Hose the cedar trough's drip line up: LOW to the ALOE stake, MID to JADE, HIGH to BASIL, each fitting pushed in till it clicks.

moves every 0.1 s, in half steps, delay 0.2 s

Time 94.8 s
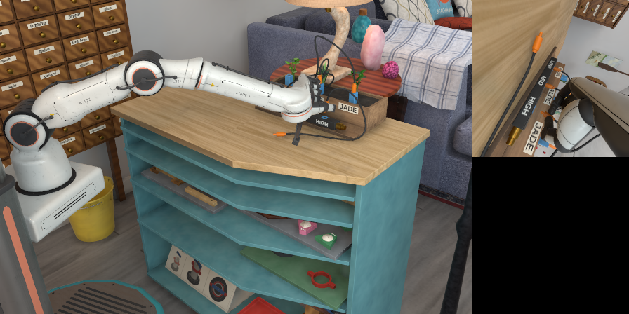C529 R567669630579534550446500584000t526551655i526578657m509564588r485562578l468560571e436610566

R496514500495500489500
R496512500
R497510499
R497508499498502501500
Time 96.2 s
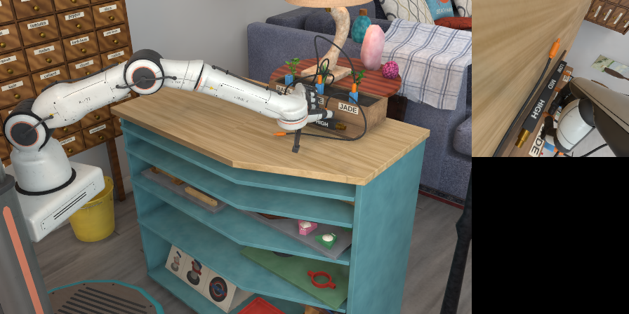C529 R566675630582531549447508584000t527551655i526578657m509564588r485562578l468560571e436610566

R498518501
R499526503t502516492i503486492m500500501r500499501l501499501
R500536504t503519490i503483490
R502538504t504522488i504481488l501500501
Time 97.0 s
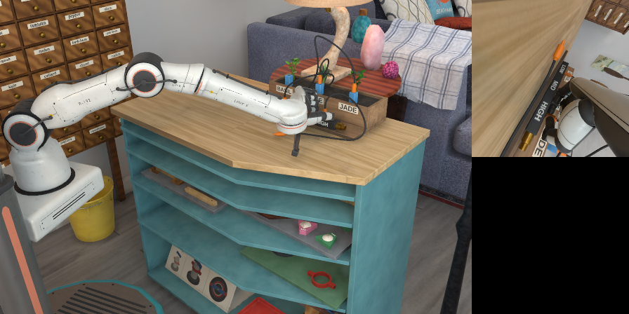C529 R566677630582530549447506585000t524552654i528578657m509564589r486561579l468559572e437612566

hold
R500530504
R499512503
R498494501
R498490501
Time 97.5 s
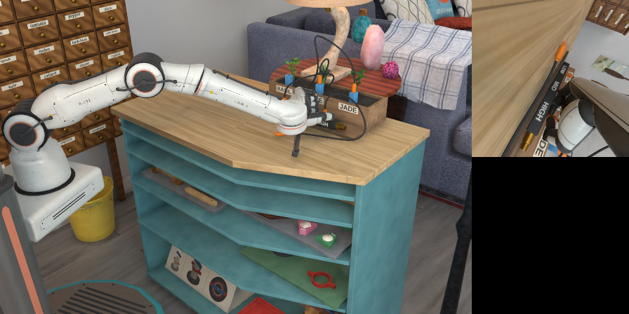C529 R566678630582530549447507584000t522552654i526579657m509564589r486561579l469559572e436612566

hold
hold
Rt502514493i503486492
Rt499500500i500499500
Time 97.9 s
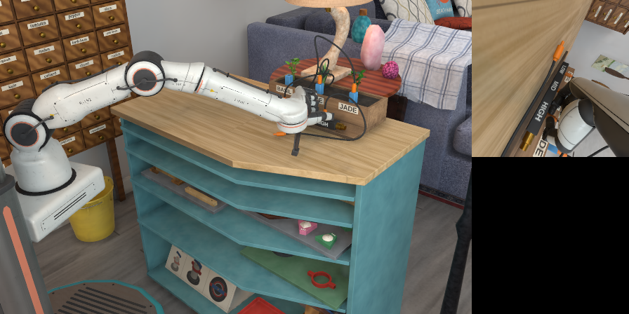C529 R566677630581531549447507584000t523552654i526578657m509564589r486561579l469559572e436611566

Rt500499500i500501500
Rt499498500i499502500
Rt499498500i499502500
Rt499498500i499502500
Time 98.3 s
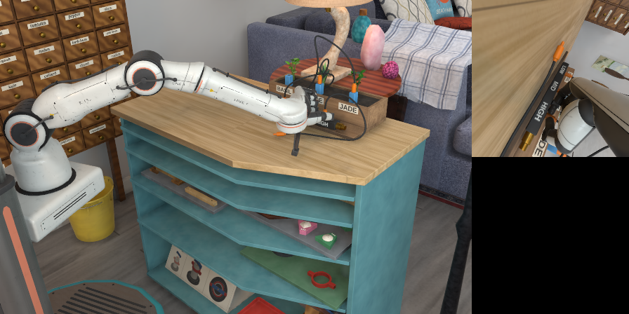C529 R566677630582531549447507584000t524550654i526579657m509564589r486561579l469559572e436610566

R498496501t500491501i499511499m500498506r500497504l501498504
Rt501489501m500497510r501496505
Rt501494500i499506500m500498510r500500507l501497508
Rt501501499i500501500m499500509r500499505l500499505
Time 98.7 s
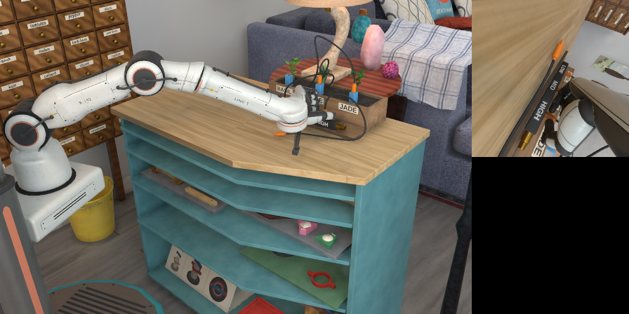C529 R566677630582530549447508584007t523546655i525585657m509563591r486560581l469559573e436611566

Rl500500504
Rt500503500r500500503l501500502
Rm500501502r500500503l501500502
Rr500500503l501500502
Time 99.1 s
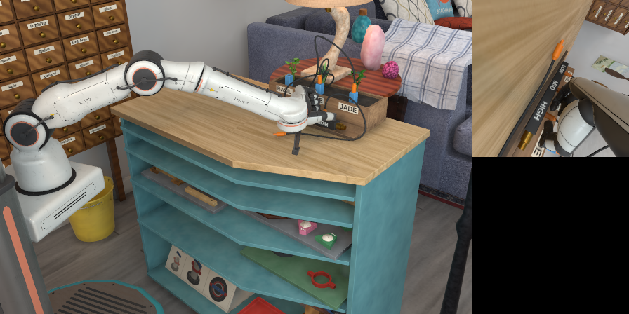C529 R566677630582531549447508584013t524542654i525591657m509561604r486557588l469556581e436611566

Rr500500503l500500502
R489494494501500502500m500500501r500500503
R476488485500502504500l501499501
R459478472500504511500l501499501
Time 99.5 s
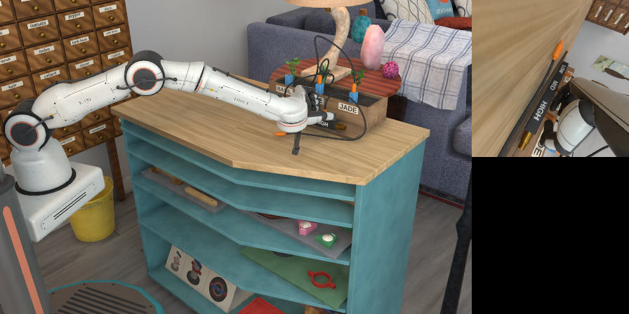C529 R566677630582531549447507584012t524543655i525591657m509562605r486558593l469556584e436611566

R447472465501504522500
R449472464502504530500
R459478472502504534500
R469482479500504535500
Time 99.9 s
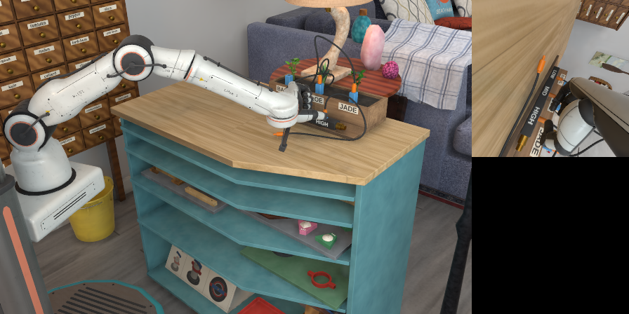C529 R557672623579539547449501586012t524543655i525591657m509562605r486557594l470555585e431599564

R476484485500504535500
R479486487500504535500
R482488488500506535500
R484488489498508534500
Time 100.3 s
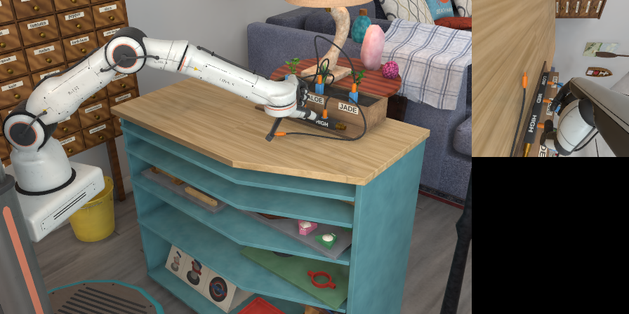C529 R550670619568558544454487588012t524543655i525591657m509562605r486557594l470555585e427594562

R486490493498506534500
R485492496498508534500
R487496495495510533500
R488494497494510531500
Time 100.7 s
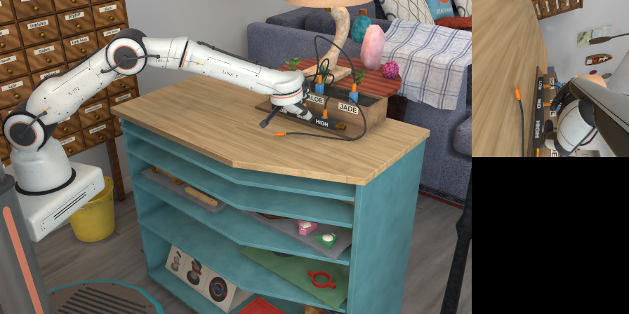C529 R546669616553575540464477591012t524543655i525591657m509562605r486557594l470555585e428594562

R488496497494510531500
R486498498493512529500
R486500498492514530500
R487500499492514530500
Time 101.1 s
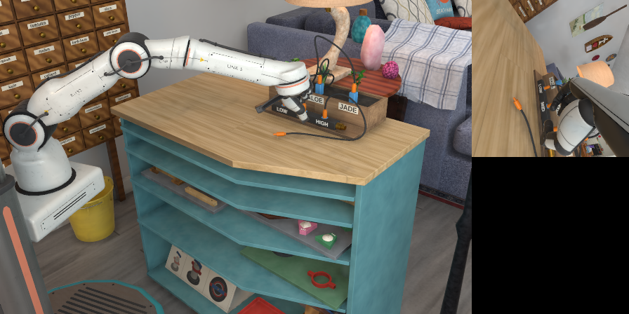C529 R543669615536588532478475594012t524543655i525591657m509562605r486557594l470555585e430597562

R486502498491514528500
R486504498491516528500
R486504498491516528500
R486506498490516526500
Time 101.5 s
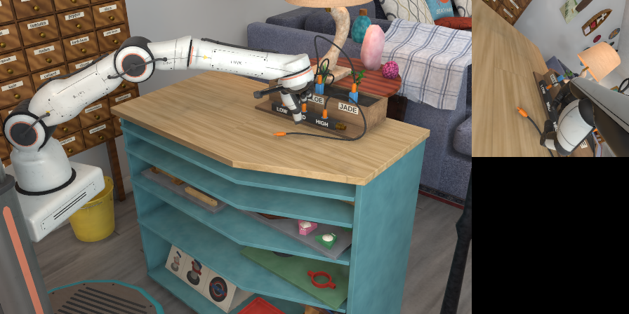C529 R539671614518596522494478597012t524543655i525591657m509562605r486557594l470555585e431600564

R486510498490518526500
R485510500487520525500
R486514498487520525500
R486516498488518523500
